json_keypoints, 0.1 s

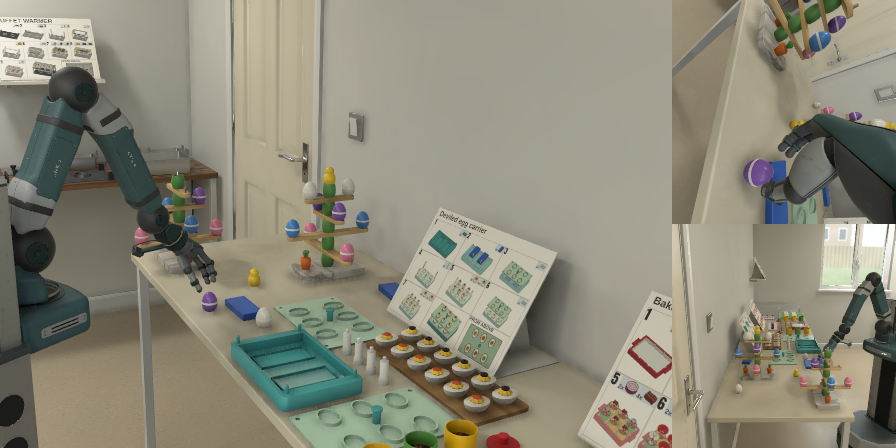R 493 -97 73, 13 -40 -91, 95 31 0, 50, tips 15 14 125, 21 79 126, 4 79 125. Base. Camera -874 -1319 745, 82 50 -27, 53 -85 3
{"arm": {"points": [477.9, -48.4, 181.7, 460.2, -107.7, 73.1, 526.5, -86.2, 72.9], "thumb": [14.9, 14.3, 124.7], "index": [21.1, 78.8, 126.0], "middle": [3.9, 79.2, 125.5]}, "base": [0.0, 0.0, 0.000]}

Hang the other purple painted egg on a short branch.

{"arm": {"points": [478.1, -48.6, 179.0, 460.3, -107.9, 70.5, 526.6, -86.5, 70.3], "thumb": [15.0, 14.2, 124.7], "middle": [4.0, 79.5, 125.4]}}
